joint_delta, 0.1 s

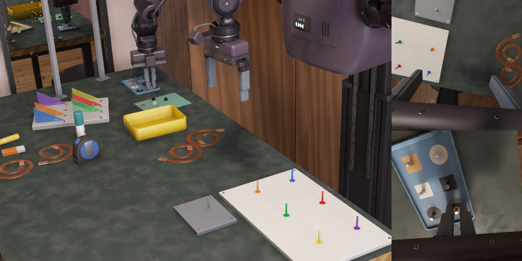R joints 6 108 -68 79 -31 27 12, 198 -703 18, 1 0 -100, -94 34 0, 9. L joints 150 -1 -128 113 -31 42 -154, 374 -34 248, 0 0 -100, 0 -100 0, 110. Torso joints 708. Base. Camera 1212 1092 811, -50 -75 -43, -82 57 -6

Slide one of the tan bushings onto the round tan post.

R500500500500500500500510 B500500500
